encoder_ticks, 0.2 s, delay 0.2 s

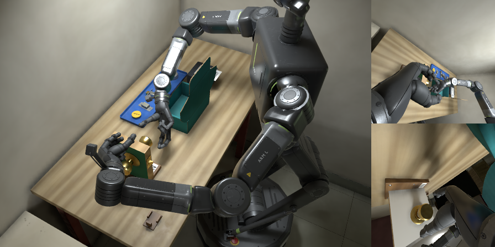R joints 72 34 -106 93 -25 20 -41, 453 54 929, 50 87 0, -61 35 -71, 96, tips 15 -11 123, 23 105 124, 6 106 125, -10 40 67, -22 39 60. L joints 65 50 -50 63 132 -85 34, 509 242 1139, -50 -86 -10, -77 39 50, 45, tips 15 -17 124, 23 -77 126, 6 -77 126, -10 -40 66, -22 -39 60. Torso joints 359. Base. Camera 342 921 1939, -2 -68 -74, -100 2 0
2865,2430,846,3107,1759,2280,1576,96,15,-11,123,23,105,124,6,106,125,-10,40,67,-22,39,60,2787,2616,1483,2768,3551,1078,2439,45,15,-17,124,23,-77,126,6,-77,126,-10,-40,66,-22,-39,60,359,0,0,2048

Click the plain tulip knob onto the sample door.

2865,2419,846,3098,1760,2279,1579,85,15,-1,124,23,96,125,6,98,126,-10,40,67,-22,38,60,2787,2616,1483,2767,3551,1078,2439,45,15,-16,124,24,-77,126,6,-77,126,-10,-40,66,-21,-39,60,359,0,0,2048
